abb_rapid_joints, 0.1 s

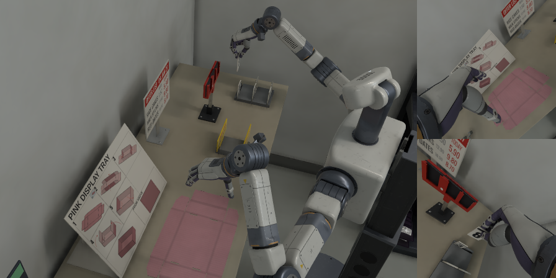R joints 73 45 -33 77 61 -89 -2, 668 -369 1087, 5 -3 -100, 96 28 4, 0, tips 15 39 124, 23 53 126, 7 53 125, -10 42 57, -22 41 51. L joints -3 92 53 123 98 -100 35, 368 385 1185, 0 0 -100, -100 0 0, 96, tips 15 12 123, 21 -106 124, 4 -106 125, -13 -107 122, -28 -104 102. Torso joints 645. Base. Camera -9 1149 2219, 33 -63 -70, -86 -50 4
T_ROB_R: MoveAbsJ [72.6,45.4,-33.2,77.0,61.2,-89.0,-1.8], vmax, fine, tool0;
T_ROB_R: g_MoveTo 0.0;
T_ROB_R: Set_thumb [14.7,38.8,123.9];
T_ROB_R: Set_index [23.2,52.6,125.8];
T_ROB_R: Set_middle [6.7,52.9,124.7];
T_ROB_R: Set_ring [-10.3,42.1,56.6];
T_ROB_R: Set_little [-21.6,41.3,51.1];
T_ROB_L: MoveAbsJ [-3.0,91.9,52.6,123.0,98.2,-99.8,34.9], vmax, fine, tool0;
T_ROB_L: g_MoveTo 96.0;
T_ROB_L: Set_thumb [15.0,12.0,123.1];
T_ROB_L: Set_index [21.1,-105.6,124.2];
T_ROB_L: Set_middle [4.0,-106.2,125.3];
T_ROB_L: Set_ring [-12.6,-106.9,121.5];
T_ROB_L: Set_little [-28.2,-104.4,102.2];
Set_torso [645.4];
Set_base [0.0,0.0,0.0];

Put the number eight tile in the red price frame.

T_ROB_R: MoveAbsJ [77.8,40.9,-36.7,79.6,58.8,-93.1,3.9], vmax, fine, tool0;
T_ROB_R: Set_thumb [16.9,54.2,117.3];
T_ROB_R: Set_index [21.7,42.9,121.6];
T_ROB_R: Set_middle [6.1,46.1,121.1];
T_ROB_R: Set_ring [-10.5,42.4,56.5];
T_ROB_R: Set_little [-21.2,41.3,50.9];
T_ROB_L: MoveAbsJ [-3.0,91.8,52.6,123.0,98.1,-99.8,34.9], vmax, fine, tool0;
